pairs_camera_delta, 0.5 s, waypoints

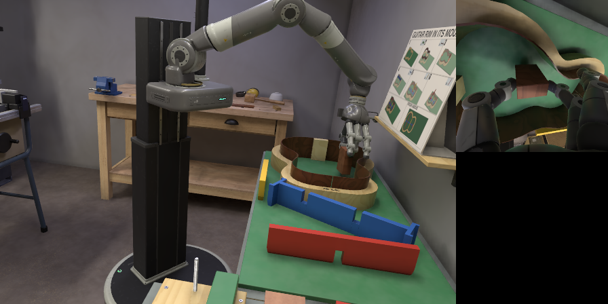R 456 -6 1314, -17 98 7, 5 8 -100, 56, tips 0 -42 176, 30 95 176, 0 37 178, -30 97 175. Base. Camera 1346, 7 -95 -32

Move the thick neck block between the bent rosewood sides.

position x=-23 y=+8 z=-31 rotation rx=+1.0 ry=-14.7 rz=-4.9 grip=-15 thumb thumb_x=+0 thumb_y=+16 thumb_z=-3 index index_x=+0 index_y=+0 index_z=+0 middle middle_x=+0 middle_y=-22 middle_z=-6 ring ring_x=+0 ring_y=-2 ring_z=+1 | base forward=+0 left=+0 turn_left=+0.0
